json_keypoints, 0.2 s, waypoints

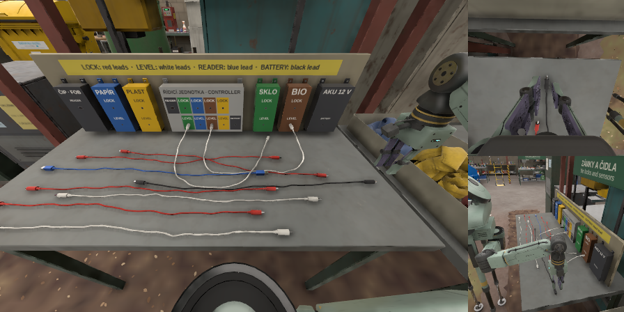R 563 -454 82, 1 -7 -100, -100 -2 -1, 21. Base. Head 0 42. Camera 240 0 408, 74 0 -67, 0 -100 0
{"arm": {"points": [562.0, -444.9, 202.1, 583.1, -453.4, 82.6, 542.3, -454.0, 82.4]}, "base": [0.0, 0.0, 0.000], "head": [0.001, 0.732]}

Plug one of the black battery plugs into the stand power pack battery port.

{"arm": {"points": [562.1, -434.9, 188.2, 582.1, -443.6, 68.4, 541.3, -443.9, 68.6]}, "base": [-0.1, 0.0, 0.000]}
